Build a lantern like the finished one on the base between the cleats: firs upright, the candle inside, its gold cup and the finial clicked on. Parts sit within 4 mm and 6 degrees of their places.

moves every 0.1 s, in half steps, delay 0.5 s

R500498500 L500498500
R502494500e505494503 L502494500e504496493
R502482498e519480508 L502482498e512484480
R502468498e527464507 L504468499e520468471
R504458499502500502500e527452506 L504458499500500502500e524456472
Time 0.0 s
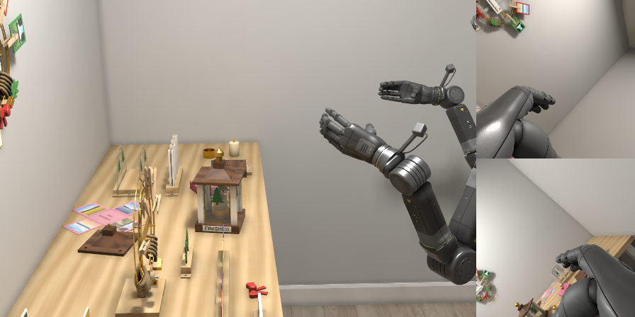C518 R634616773434494425427484566096t515488623i521606624m504606625r487607622l472604602e714688760 L571602630487483598592536519096t515512623i521394624m504394625r487393622l472396602e635687607

R504450501e527444509 L502450498e518448473
R500446500e524442515 L500446498e511446474
R498452500e518446510 L500452500e512450480
R500458500e516452503 L500458502e515454487
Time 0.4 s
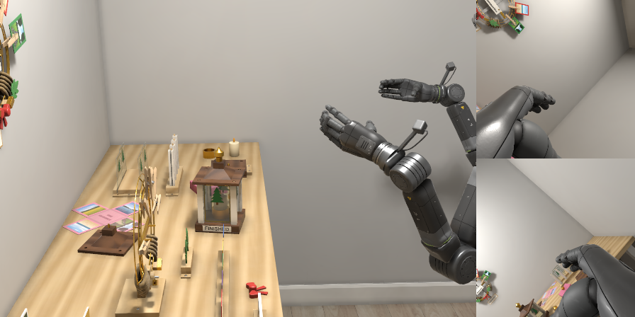C518 R634613773434494425427484566096t515488623i521606624m504606625r487607622l472604602e715686761 L571599630487482598592536519096t515512623i521394624m504394625r487393622l472396602e636686605

R500462500e514454501 L498460502e513456488
R500460502e514452503 L498460500e510456490
R498460502e514452503 L498460500e512456490
R498462500e514452503 L498460502e512456490
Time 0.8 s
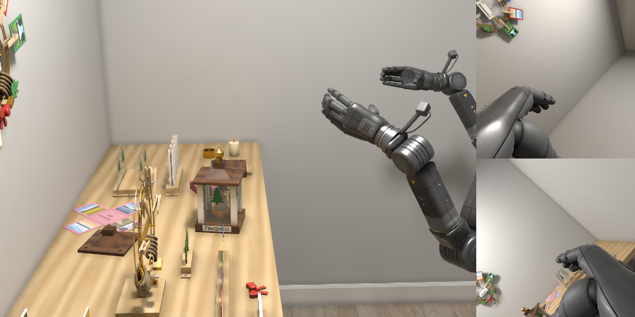C518 R634602773434494425427483566096t515488623i521606624m504606625r487607622l472604602e721674764 L572588630487483598591537519096t515512623i521394624m504394625r487393622l472396602e639675599

R498460502e513452505 L498460502e511456488
R498458502e513452507 L498460502e509454487
R498460500e513452505 L498460502e510456490
R498462502498500498500e514452503 L498462502500500498500e511456488
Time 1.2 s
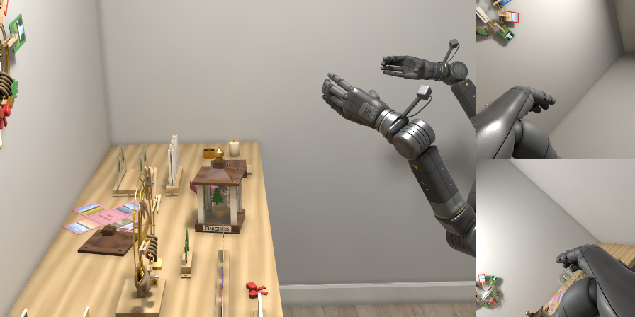C518 R634593773434494425427483566096t515488623i521606624m504606625r487607622l472604602e724664764 L572579630487483598591536519096t515512623i521394624m504394625r487393622l472396602e642664596

R498464502e516450503 L498464502e513454486
R498472502e519454498 L498472502e518458491
R498484502e519468498 L498484502e516472491
Re514486503 Le508488489
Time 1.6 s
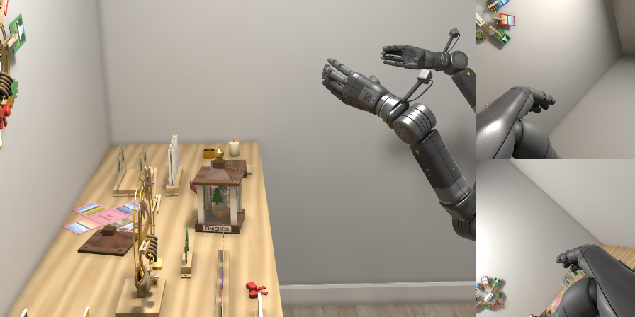C518 R634584773434494425427483566096t515488623i521606624m504606625r487607622l472604602e727653765 L571570630487483598591536519096t515512623i521394624m504394625r487393622l472396602e644654593

hold
hold
hold
R500498500
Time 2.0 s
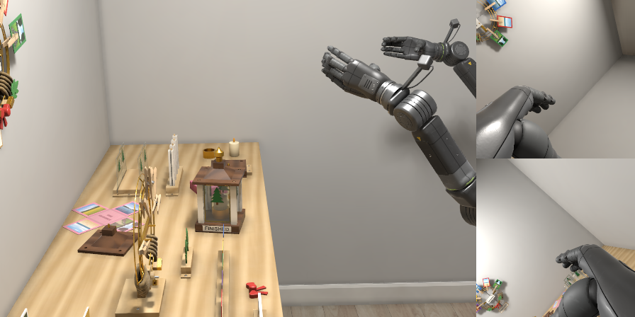C518 R634578773434494425427484566096t515488623i521606624m504606625r487607622l472604602e730643766 L571564630487483598592536519096t515512623i521394624m504394625r487393622l472396602e647645591

B501500500
B506500502
B515500505
B524500508
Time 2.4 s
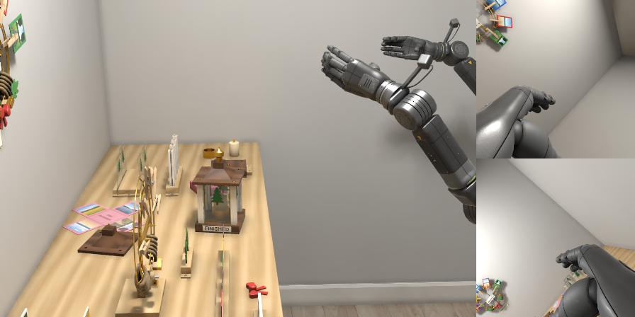C518 R634578773434494425427485566096t515488623i521606624m504606625r487607622l472604602e732641766 L571564630487482598592536519096t515512623i521394624m504394625r487393622l472396602e648643589

B532500510
B540500512
B546500515
B552500517
B557500518
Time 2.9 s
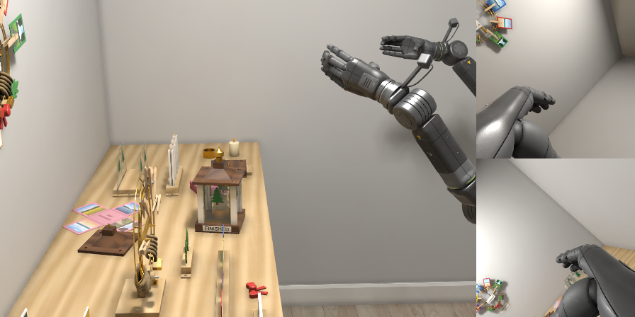C518 R632577773434494425426484566096t515488623i521606624m504606625r487607622l472604602e729641767 L570563630486482597591536520096t515512623i521394624m504394625r487393622l472396602e646643590

B562501519
B565501521
B567501522
B568500522
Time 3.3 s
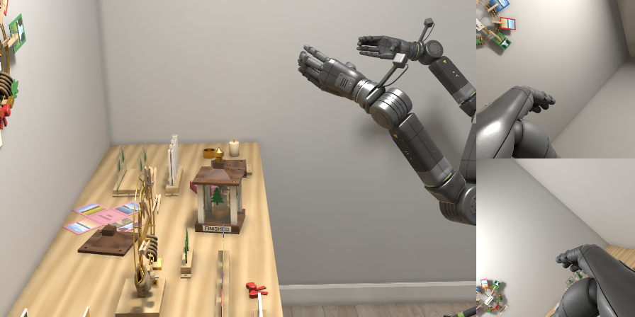C518 R611578778437494423424484563096t515488623i521606624m504606625r487607622l472604602e710641775 L555563632483482597591536523096t515512623i521394624m504394625r487393622l472396602e633643595

B567500521
B566501521
B564501521
B560501519
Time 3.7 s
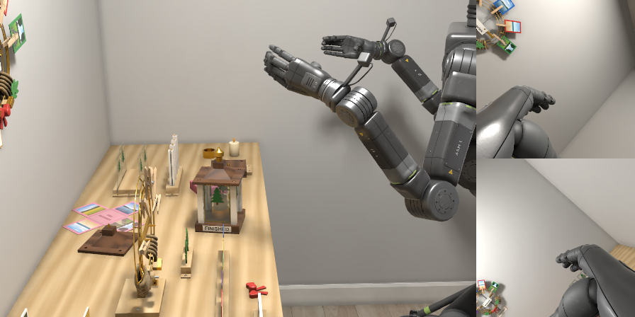C518 R581578783442494419420484558096t515488623i521606624m504606625r487607622l472604602e679641785 L533563634477482596589536528096t515512623i521394624m504394625r487393622l472396602e613643601

B555500518
B550500516
B544500514
B537500512
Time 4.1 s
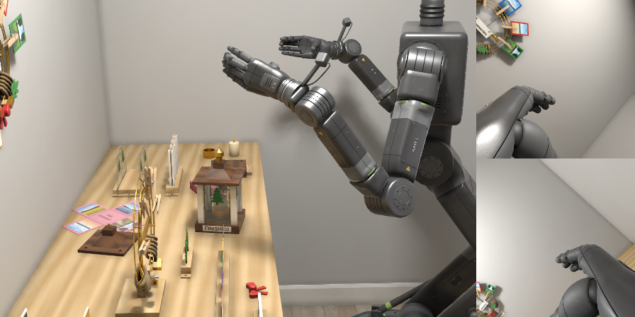C518 R546578786447494415417484553096t515488623i521606624m504606625r487607622l472604602e644641795 L508563634471483594587536534096t515512623i521394624m504394625r487393622l472396602e591643606

B529500510
B520500507
B512500503
hold
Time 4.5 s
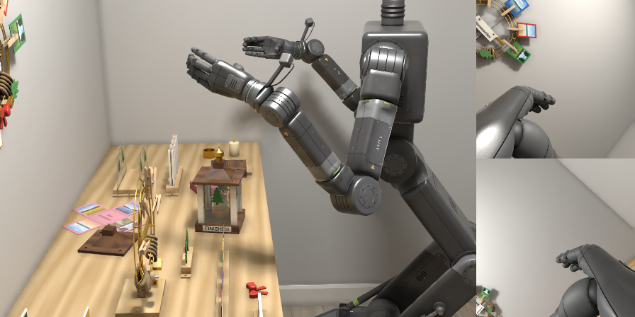C518 R517578786452494412414485548096t515488623i521606624m504606625r487607622l472604602e615641801 L487564633466483592585535539096t515512623i521394624m504394625r487393622l472396602e572643610

hold
hold
hold
hold
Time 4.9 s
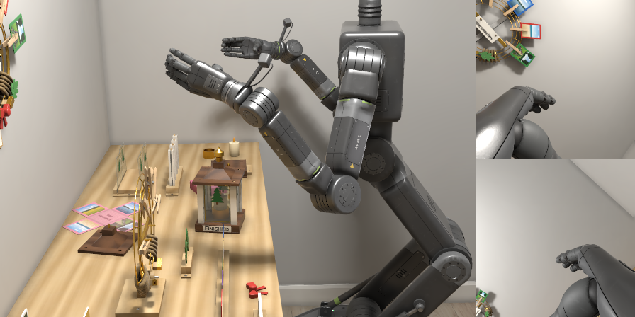C518 R501578786455494411412485546096t515488623i521606624m504606625r487607622l472604602e599641803 L476564632463483591584535541096t515512623i521394624m504394625r487393622l472396602e562643611

hold
hold
Ri501500500r500487501l500497502
Ri502500500m501500500r500460494l502476507
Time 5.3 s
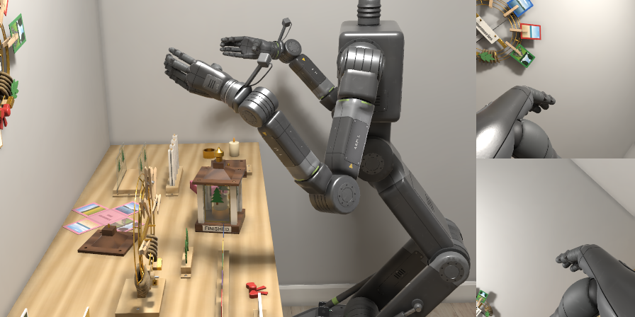C518 R501578786455494411412484545096t515488623i521606624m504606625r487607622l472604602e598641803 L476563631463482591584536541096t515512623i521394624m504394625r487393622l472396602e561643611

Ri502500500m502500500r502439468l506444494
Rm502500500r503450451l507440465
Rr502476457l504463454
Rr501495479l501491465
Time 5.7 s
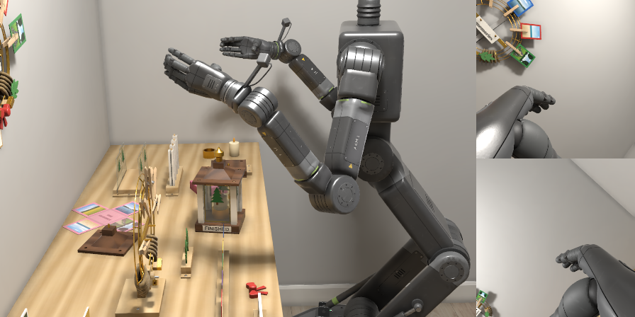C518 R501578786455494411412484546096t515488623i521606624m504606625r487607622l472604602e598641804 L476563631463482591584536541096t515512623i521394624m504394625r487393622l472396602e561643611

hold
Rr500500495l501501495
Rr500501495
R498494500494498499500r500500498
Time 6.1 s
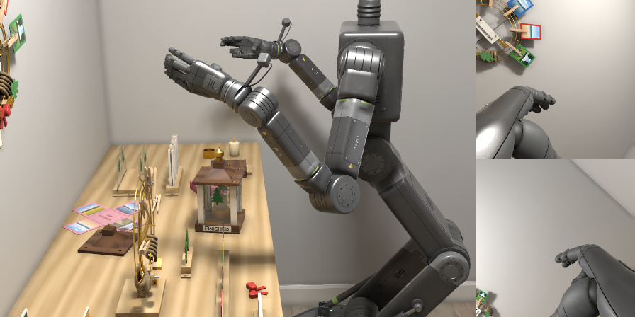C518 R501578786455494411412484546096t515488623i523605624m505606625r488552603l476560605e598641804 L476563631463482591584536541096t515512623i521394624m504394625r487393622l472396602e561643611

R496488497488496500500r500500498e498498502
R495482497480494500500r500500499e495498503
R493476496474492499500e493496505
R493470496466488497500e491496506
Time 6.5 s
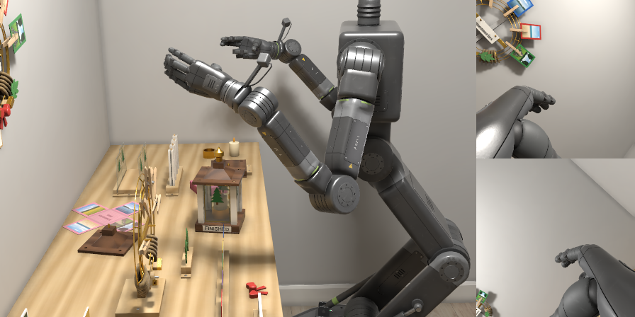C518 R501578786455494411412484546096t515488623i523606624m506606625r490539570l478539561e598641804 L476563631463482591584536541096t515512623i521394624m504394625r487393622l472396602e561643611

R492464498458486496500e490494508
R489462502450484494500e488494510
R487456505444480493500e486492509
R484456509439476490500e484492511
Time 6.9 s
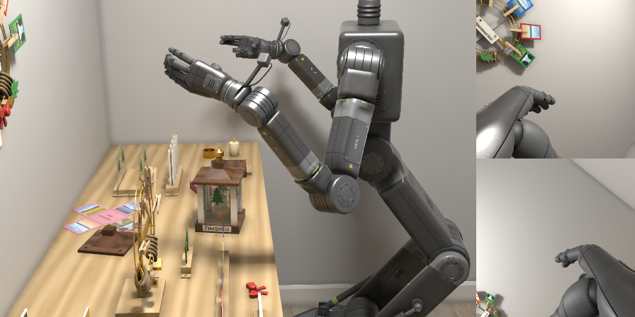C518 R500575785457486411411488544096t515488623i523606624m506606625r490540566l479539560e597641804 L476563631463482591584536541096t515512623i521394624m504394625r487393622l472396602e561643611

R481458513433474489500e484490511
R478460520425470485500e483490513
R474466527422468482500e483488513
R467472532418466480500e483486515
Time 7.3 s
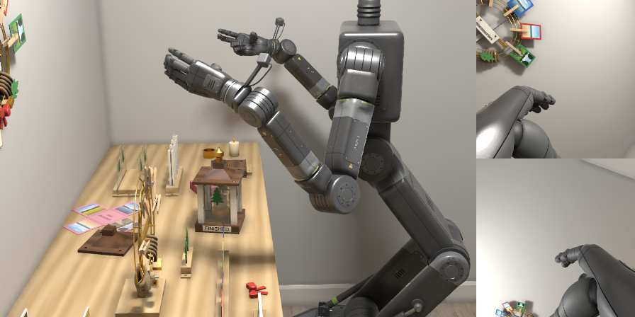C518 R499567785466460415407504536096t515488623i523606624m506606625r490540566l479539560e595639806 L476563631463482591584536541096t515512623i521394624m504394625r487393622l472396602e561643611

R460480537413462476500e480484516
R453492542407460475500e480484516
R447506542404458472500e480482516
R440520543404460470500
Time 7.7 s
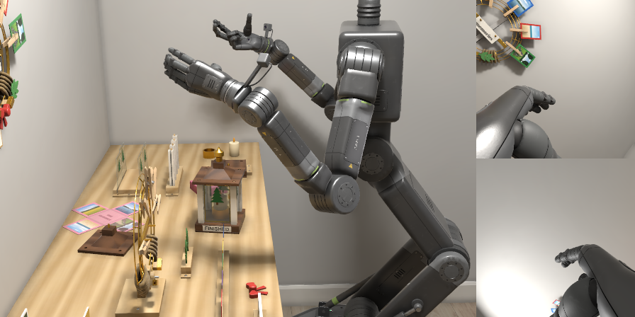C518 R495556789475425439403524509096t515488623i523606624m506606625r490540566l479539560e591637808 L476563631463482591584536541096t515512623i521394624m504394625r487393622l472396602e561643611

R436534542400460470500
R435548538396462469500
R436562532396466469500e484478519
R439574529396470469500e485476522
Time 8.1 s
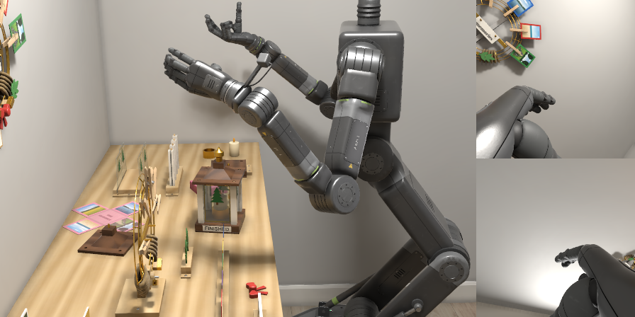C518 R487551799471405490412531463096t515488623i523606624m506606625r490540566l479539560e586634811 L476564631463482591584536541096t515512623i521394624m504394625r487393622l472396602e561643611

R442586525392476468500e484474519
R450594516394482469500e486474518
R459600512396488469500e486474518
R467604510400496470500e488476518
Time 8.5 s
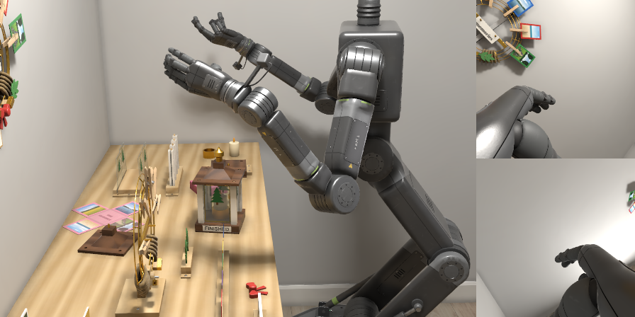C518 R472559810446428544435503424096t515488623i523606624m506606625r490540566l479539560e582630815 L476563631463482591584536541096t515512623i521394624m504394625r487393622l472396602e561643611

R478604506402504472500e489476516
R489604504405510473500e491476516
R498600502409516474500e491476515
R507596504416524473500e491476513
